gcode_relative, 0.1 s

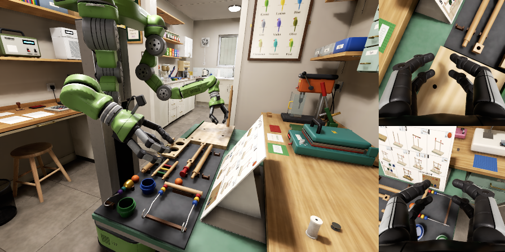R 471 -399 245, 77 28 -58, 34 -94 0, 39, tips 18 -28 147, 18 27 146, -18 28 146, -18 -27 146. L 496 217 155, 37 -39 -84, -88 -44 -18, 28, tips 19 22 147, 18 -22 146, -18 -22 146, -18 22 146. Base. Camera 691 -769 462, -35 88 -33, 93 38 3

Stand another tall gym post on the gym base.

T1 G91 G1 X0.0 Y0.0 Z0.0 A0.0 B0.0 C0.0 S39.0
T2 G91 G1 X1.4 Y-21.3 Z-6.2 A2.6 B2.4 C-2.2 S27.9
